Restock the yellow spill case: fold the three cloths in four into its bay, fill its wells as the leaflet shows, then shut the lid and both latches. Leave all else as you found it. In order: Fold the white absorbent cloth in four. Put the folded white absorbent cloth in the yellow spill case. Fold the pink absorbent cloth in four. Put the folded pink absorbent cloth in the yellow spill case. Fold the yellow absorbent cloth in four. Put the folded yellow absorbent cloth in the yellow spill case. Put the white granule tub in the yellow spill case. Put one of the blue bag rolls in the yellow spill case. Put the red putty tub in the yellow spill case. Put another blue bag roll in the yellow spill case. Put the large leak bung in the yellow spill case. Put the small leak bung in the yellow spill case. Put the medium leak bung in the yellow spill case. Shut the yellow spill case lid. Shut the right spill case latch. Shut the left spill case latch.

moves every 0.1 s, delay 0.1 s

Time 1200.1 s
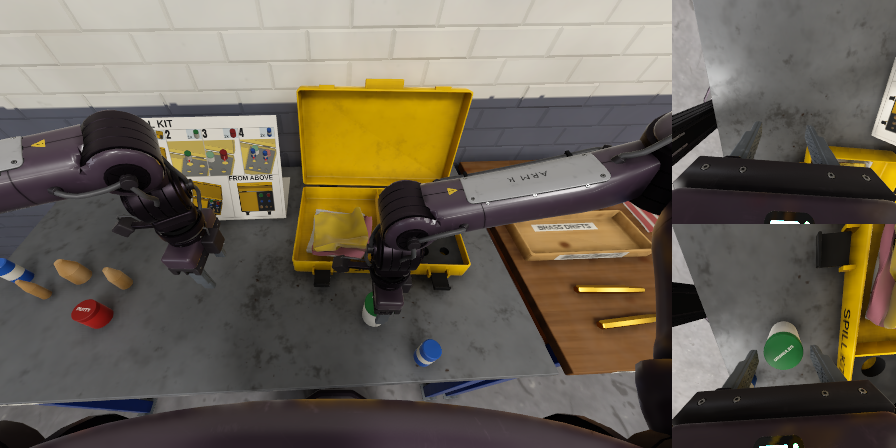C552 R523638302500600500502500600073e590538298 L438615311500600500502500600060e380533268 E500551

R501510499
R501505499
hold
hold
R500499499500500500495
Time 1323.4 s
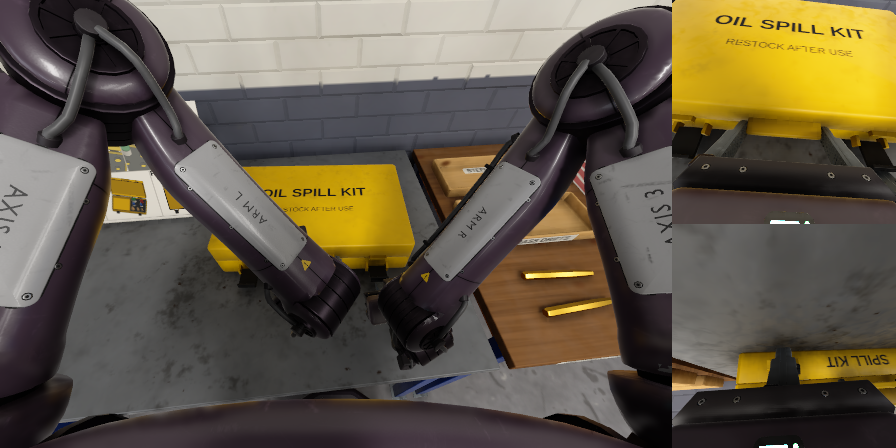C552 R524633313487571569402500482000e559519302 L486624322498570571600500503100e453516300 E500552

R499491502e514496497
R499491502e515497497
R499492503e515496496
R499493504e515496496
R498493504e515497496
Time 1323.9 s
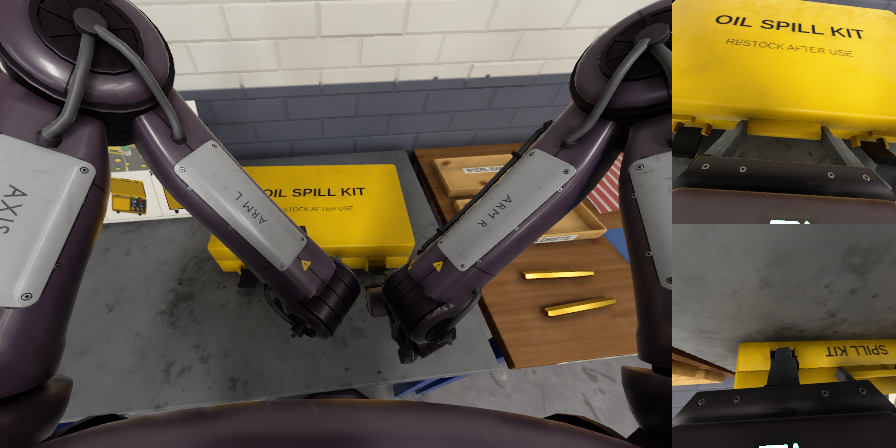C552 R524629315487571569402500482000e567517301 L486624322498570571600500503100e453516300 E500552

R499494504e514499497
R499495505e514500497
R499495505e513502497
R499496505e515501496
R499497505e513503497
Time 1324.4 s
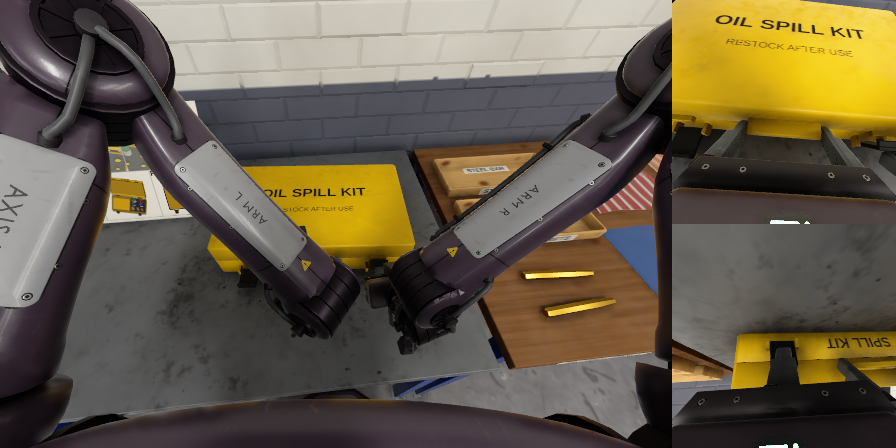C552 R524626317487571569402500482000e575517299 L486624322498570571600500503100e453516300 E500552

R499497506e513503497
R499498505e513503497
R499498505e510505498
Re506504499
hold
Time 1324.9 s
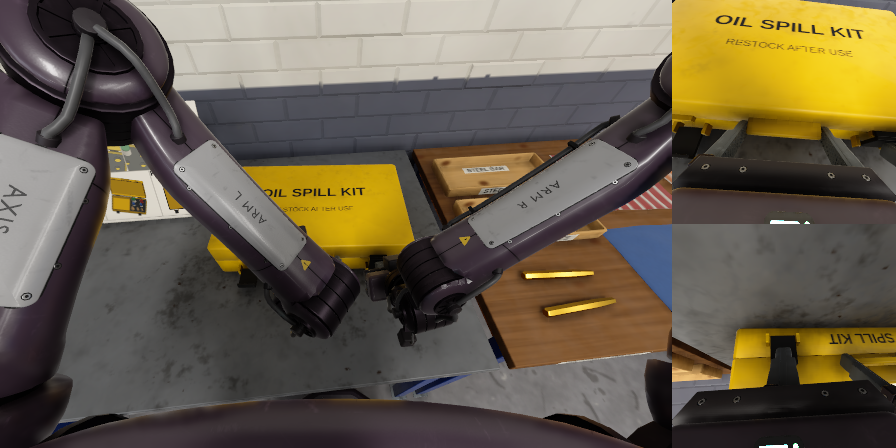C552 R524625320487571569402500482000e580519298 L486624322498570572600500503100e453516300 E500552

hold
L499502499499500500510
R499499504
hold
hold
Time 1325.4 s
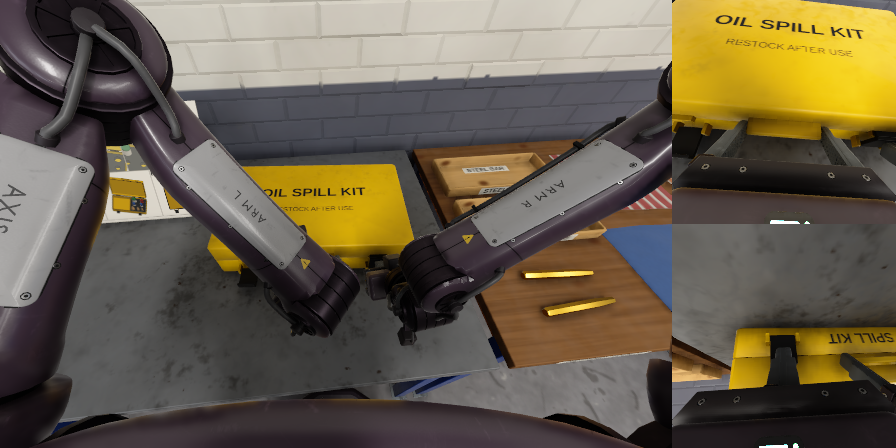C552 R524625320487572569402500481000e581519298 L486624322498570571600500503108e453516300 E500552

hold
R499499504
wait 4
L500500500
hold
hold
hold
B496500500
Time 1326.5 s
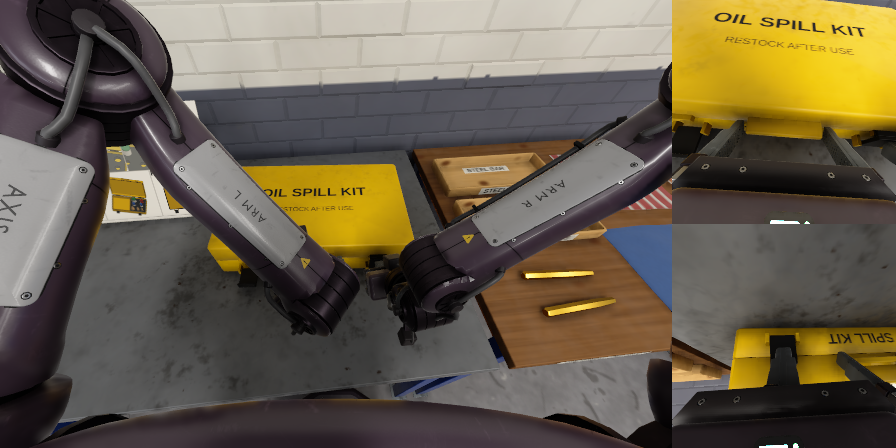C552 R524625320487572569402500481000e581519298 L486624322498571571600500503110e453516300 E500552

B483500500
B468499500
B458498500
B459499500
B468499500
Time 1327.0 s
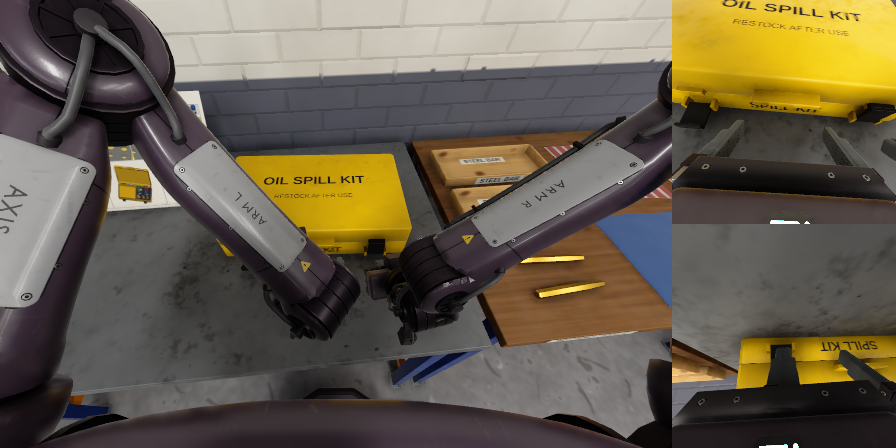C552 R524625320487571570402500481000e581519298 L486624321498570571600500503110e453516300 E500552

B485499500
hold
hold
hold
hold
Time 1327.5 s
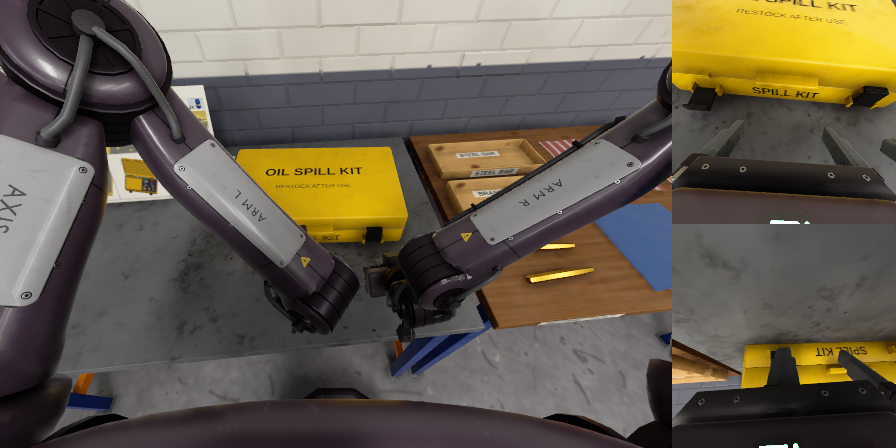C552 R524626321487571569402500482000e581519295 L486625322498571570600500503110e453516298 E500552

L500497493
hold
hold
hold
hold
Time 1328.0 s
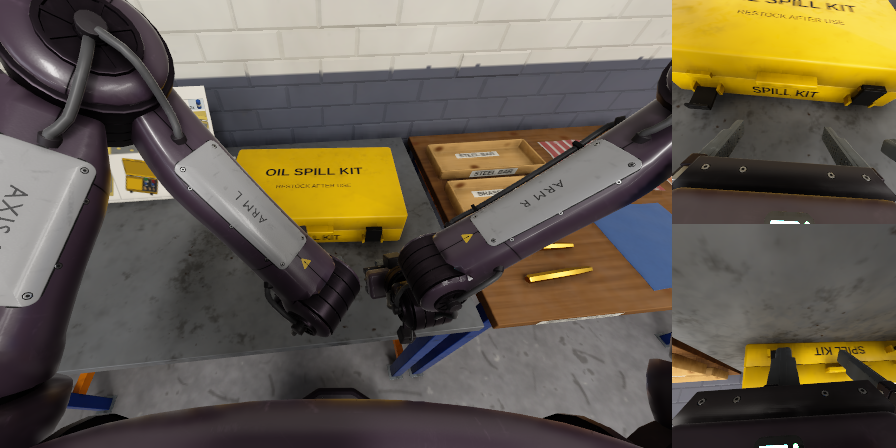C552 R524625321487571569402500482000e581519297 L486625322498571571600500503110e453516300 E500552

L489499497500500500497
L479499496
L475500496
L476501497
L477501497500500500497
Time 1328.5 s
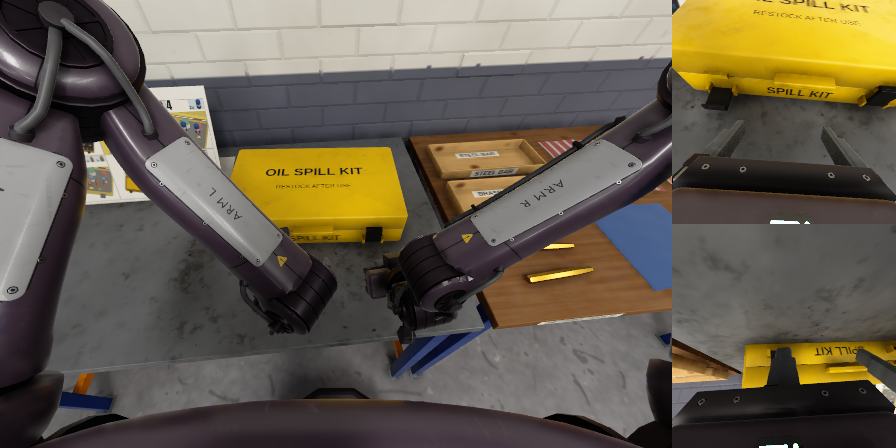C552 R524625321487571569402500481000e581519297 L477625321498571571600500503107e446515300 E500552

L477502497e474501500
L478502497500499500497e465509502
R499499499500500500510 L478502497e459512501
L478503497500500500497e458510497
R499499498500500500520 L479503497e457509493
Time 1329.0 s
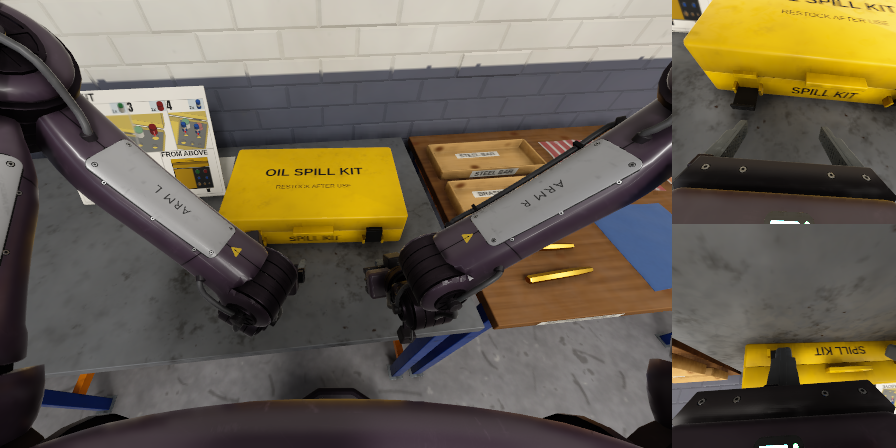C552 R524625321487571569402500482000e581519297 L465626320498571571600500503098e427518299 E500552

L478505498500500500497e453509488
R500499499500500500515 L478507499e451507482
L480507500500500500497e451509478
L484507500e443520470
R499500498500500500510 L485508501500500500497e437531460
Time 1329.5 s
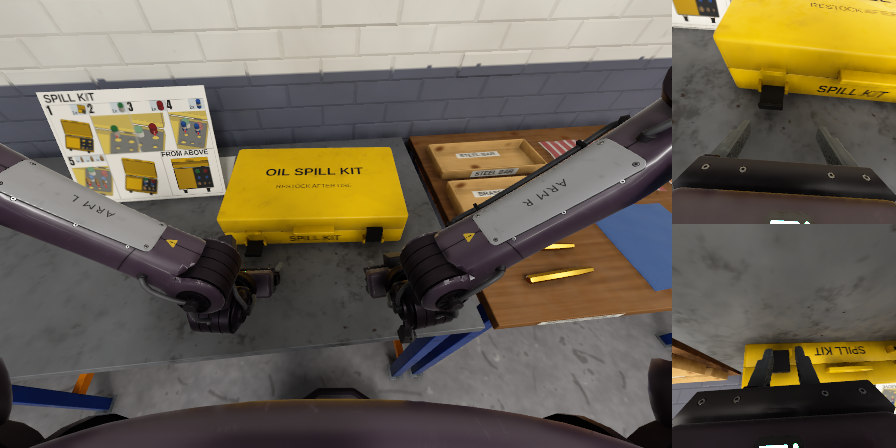C552 R524625321487571569402500481030e581519297 L453630321498571570600500504092e399526289 E500552

R499500498 L487509503e446534457
R500499499501500500510 L490509505500501500497e465525466
L496508506e486513487
R501500499500500500510 L501507507501501500497e498507500
L503506509e501506502
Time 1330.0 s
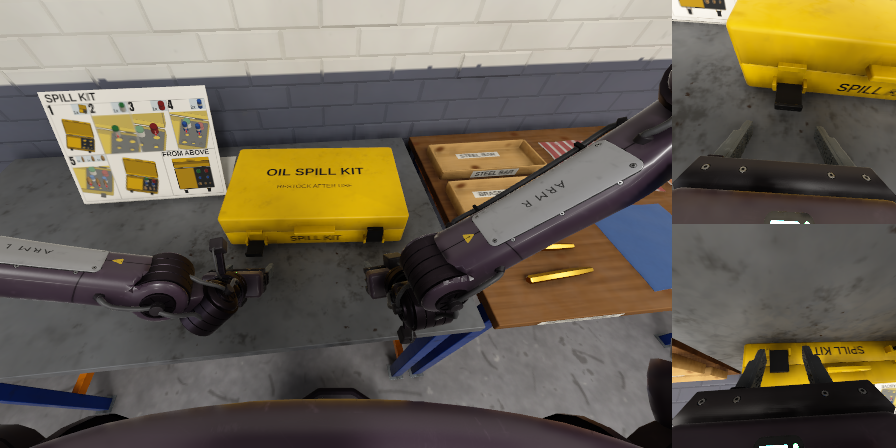C552 R524625321487571569402500481060e582519297 L449635324498571571600500503083e384537276 E500552

R501499499500500500510 L502504508500500500497e500508501
L500501508e499507499
R500499498500500500510 L500500507500500500497e499506498
L500499508e499505499
L500500507500500500497e499505500
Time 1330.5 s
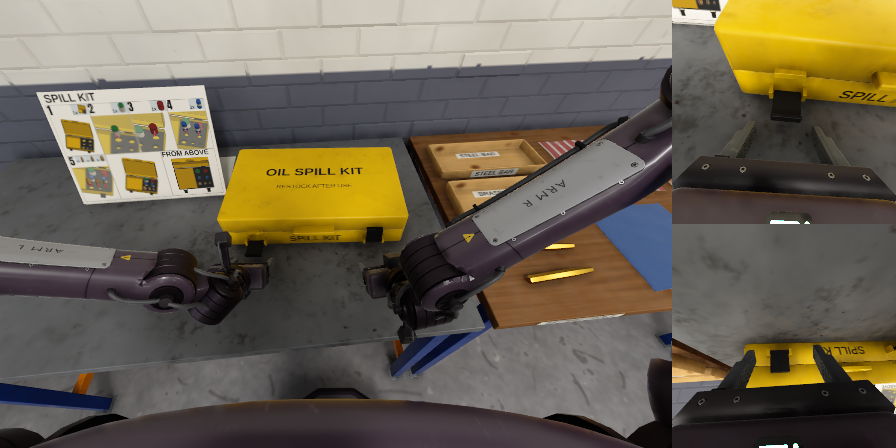C552 R524625321487571569402500481080e582519297 L449637329497571571600500504077e383541275 E500552

hold
L500499500500500500497
hold
L501499499500500500497
hold
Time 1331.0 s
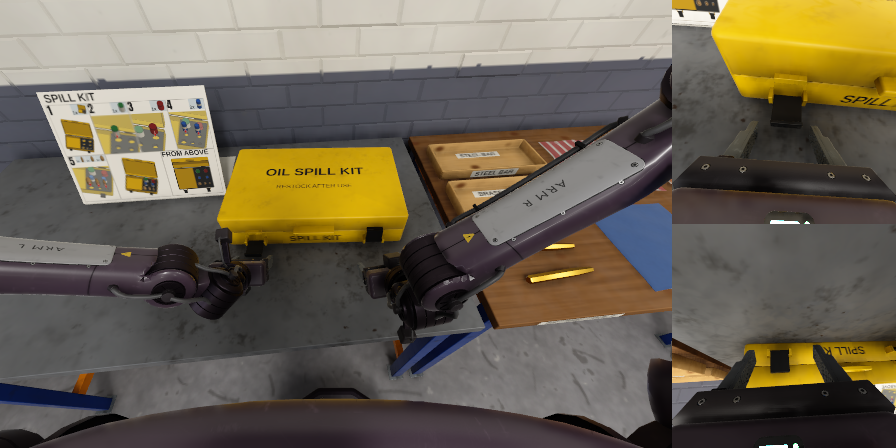C552 R524625321487571569402500481080e582519297 L449637330498571570600500503068e382542275 E500552

L500499499500500500497
L500499499
L500499499500500500497
hold
L501500499500500500497
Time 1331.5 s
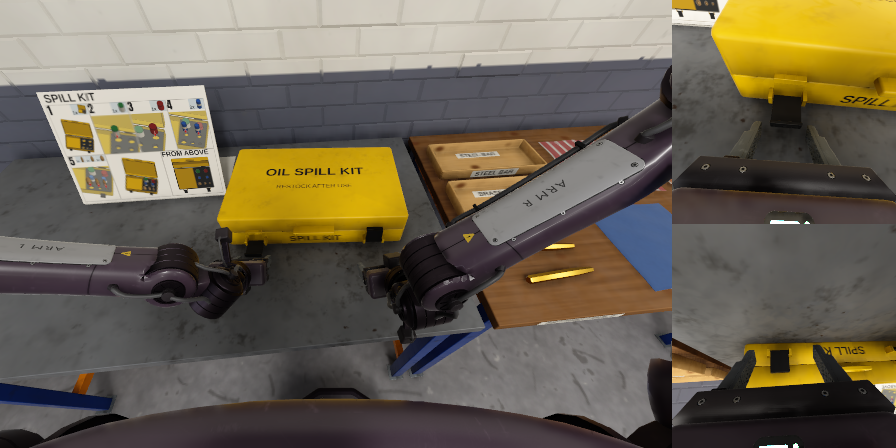C552 R524625321487571569402500481080e582519297 L449636330498571570600500503062e382542274 E500552

R501500498
L500499499501500500497
L500499499
L500499499500500500497
hold
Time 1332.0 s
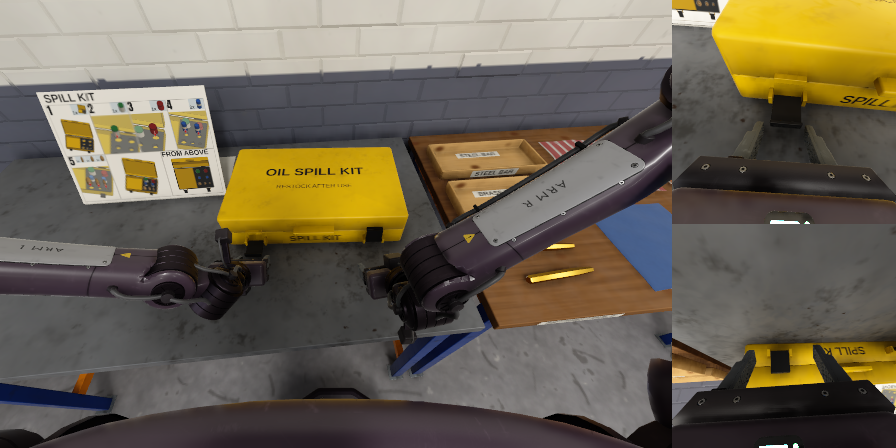C552 R524625321487571569402500481080e582519297 L449637330498571571600500503053e382541274 E500552

L501499499500500500497
hold
L501500499500500500497
L500500499
L500499499500500500497
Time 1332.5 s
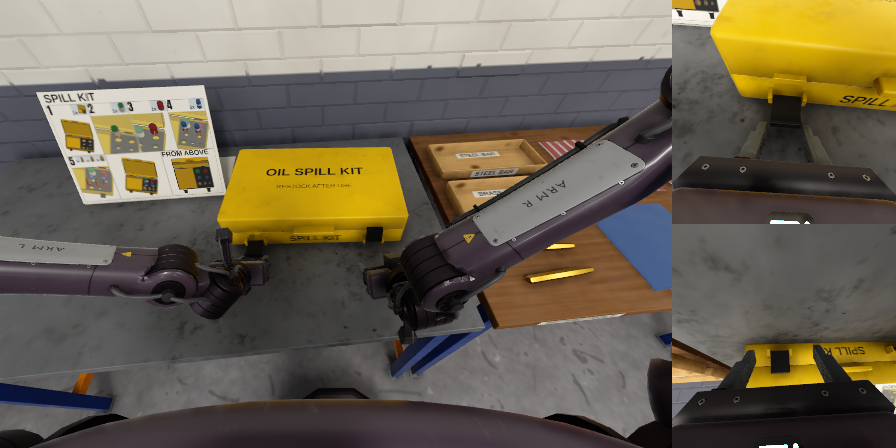C552 R524625321487571569402500481080e582519297 L449637330498571570600500503047e382542274 E500552

hold
L500499499500500500497
hold
L500500499500500500497
R500499499
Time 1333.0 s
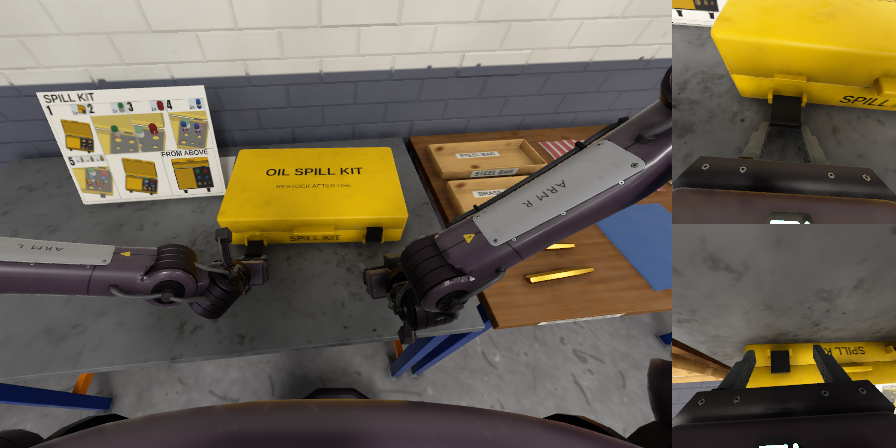C552 R524625321487571569402500481080e582519297 L449636330498571570600499503040e382542274 E500552

L500500499500500501497
hold
L500500497500500500495
L500500493e497503496
L500500491e496505494
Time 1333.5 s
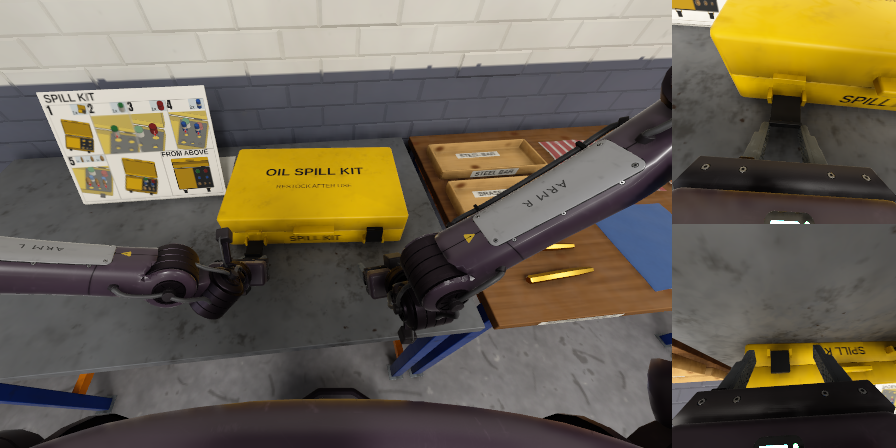C552 R524625320487571569402500481080e582519296 L449636329498571571600500503039e382542273 E500552

L500500489500500500500e496506493
L500501489e496505495
hold
hold
hold
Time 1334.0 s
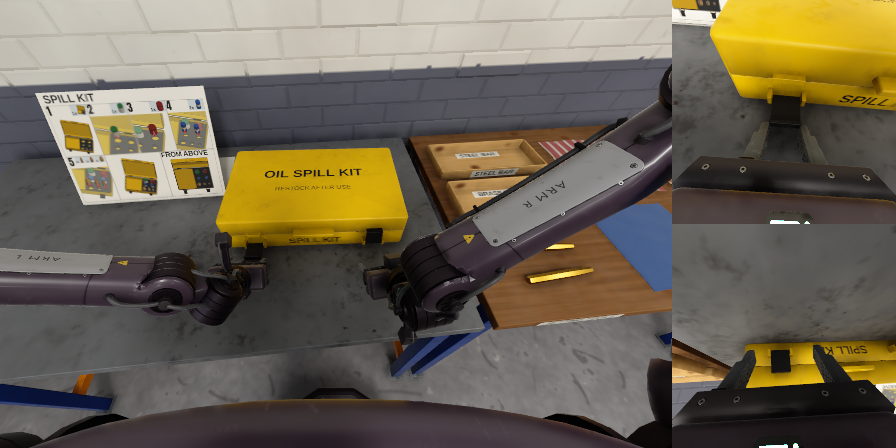C552 R524625320487571569402500481080e581519297 L449637328497570571600500504039e380544272 E500552

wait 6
L499500494499501500513
hold
hold
hold
hold
hold
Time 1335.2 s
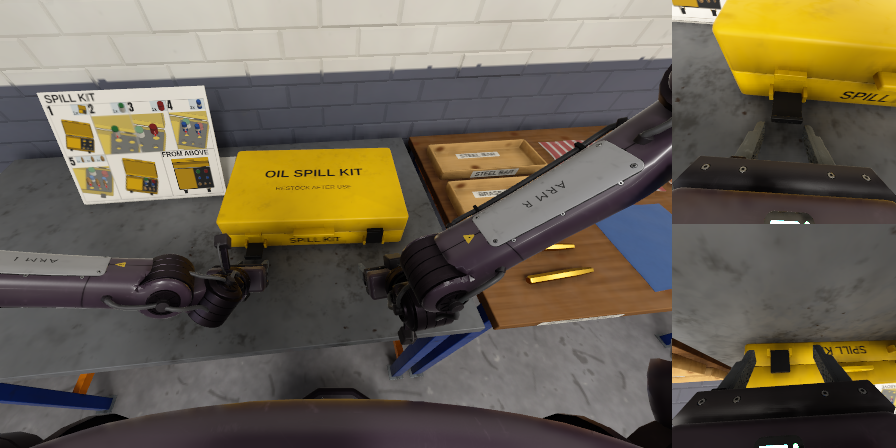C552 R524625321487571569402500481080e582519297 L449637327498571571600500503052e380544272 E500552

hold
hold
hold
hold
hold
L500500499
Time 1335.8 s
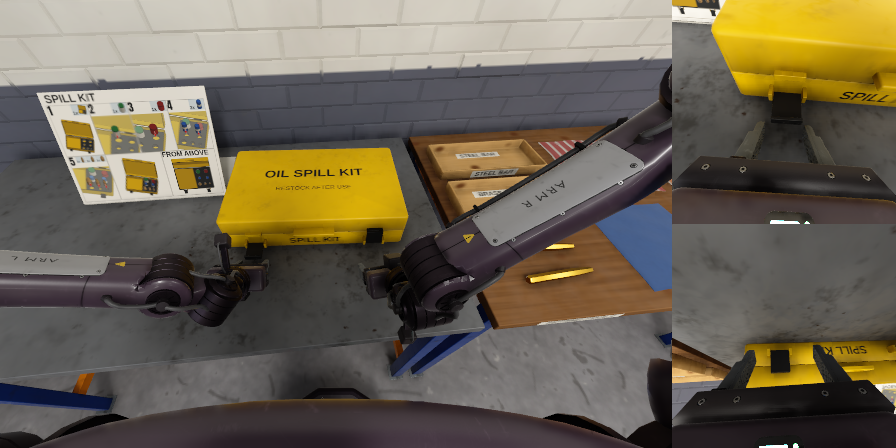C552 R524625321487571569402500481080e582519297 L449637327498571570600500503052e380544272 E500552

hold
L501499497
L501499495e499504496
L500499495e496507493
L500499495e497505495
Le498503498
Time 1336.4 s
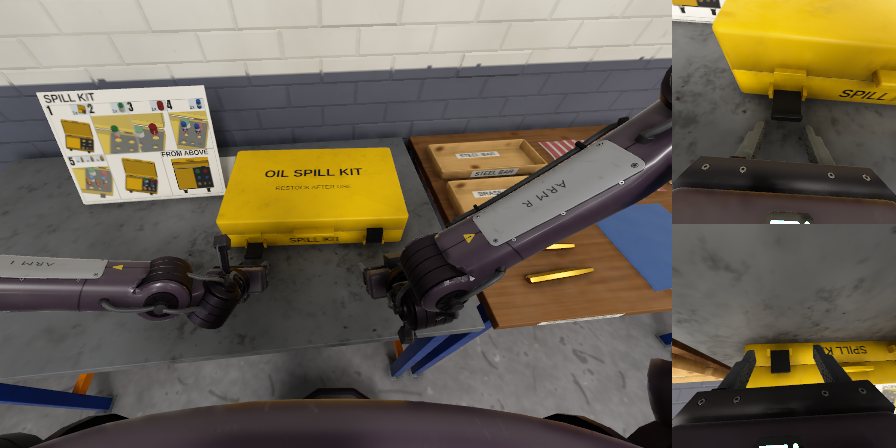C552 R524625321487571569402500481080e582519297 L449637326498571570600500503052e379545270 E500552

hold
hold
hold
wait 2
L501500498
L501499498
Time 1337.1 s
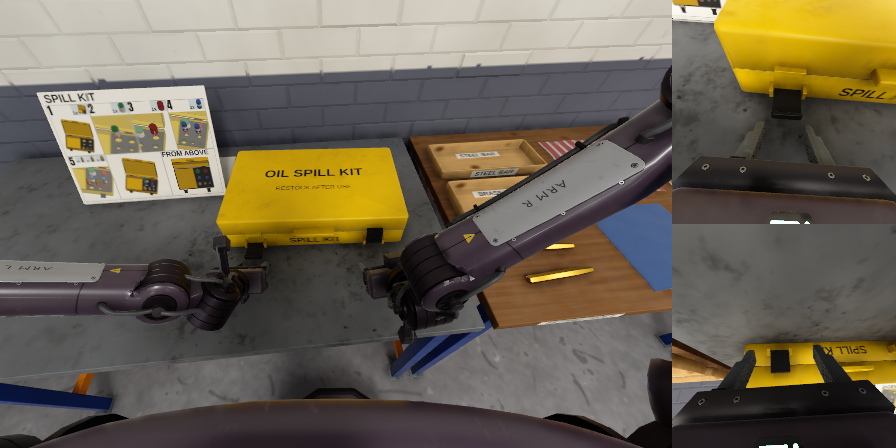C552 R524625321487571569402500481080e582519297 L449637325498571571600500503052e379546269 E500552

L501499498
hold
hold
L501500499500500500495
hold
L500499499
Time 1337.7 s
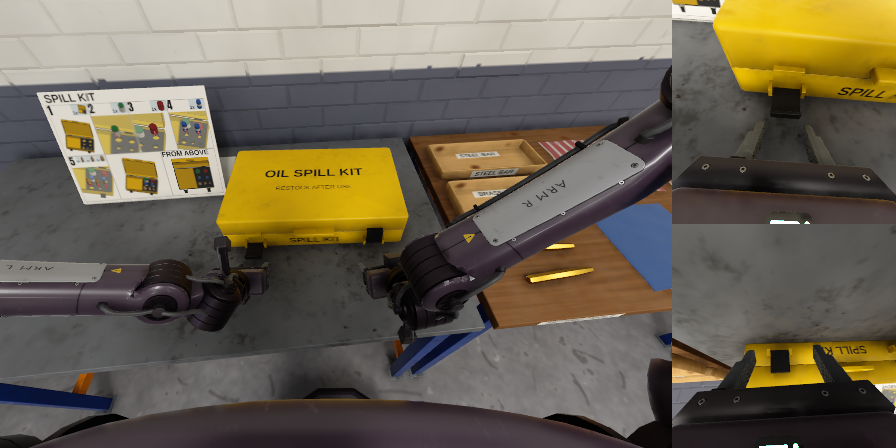C552 R524625321487571569402500481080e582519297 L449637325498571570600500503052e379546270 E500552

hold
hold
L500500499500500500495
hold
L500499499501500500495
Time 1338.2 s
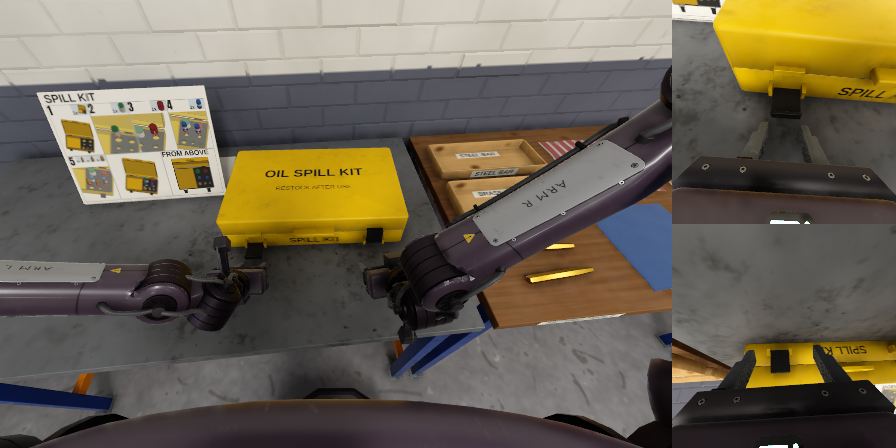C552 R524625321487571569402500481080e582519297 L449637325498571570600500503042e379546269 E500552

hold
L501500498500500500495
L501500499
L500500499500500500495
hold
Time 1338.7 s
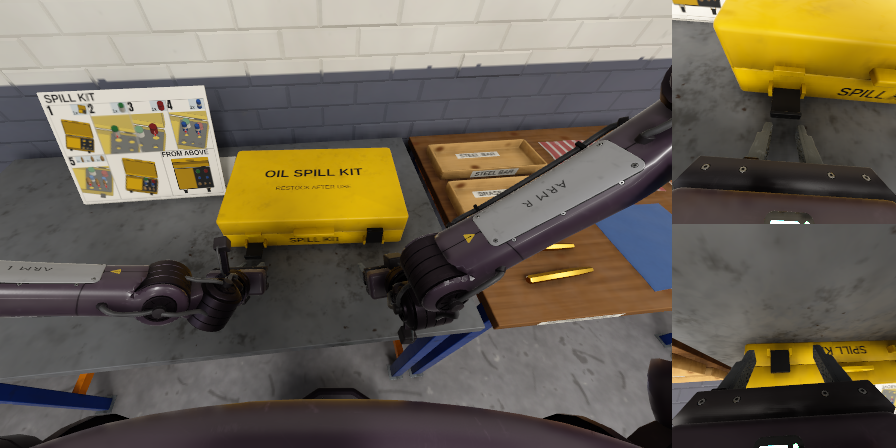C552 R524625321487571569402500481080e582519297 L449637325498571571600500503027e379546269 E500552

L500499499500500500495
hold
L501500498500500501495
hold
L500499499500500500495
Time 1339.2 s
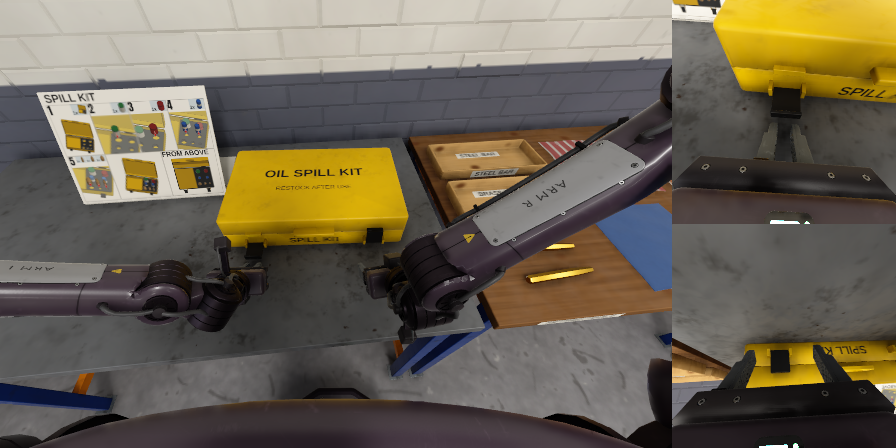C552 R524625321487571569402500481080e582519297 L449637325498571570600500503017e379546270 E500552

hold
L500499499500500500497
hold
L501500499500500500497
hold
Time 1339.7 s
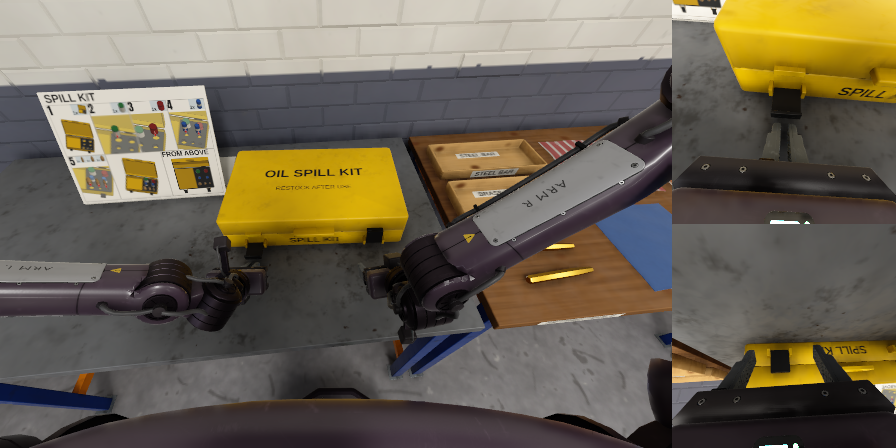C552 R524625321487571569402500481080e582519297 L449637325498571570600500503002e379546269 E500552

L500499499501500500497
L500499499
L500499499500500500500
hold
hold
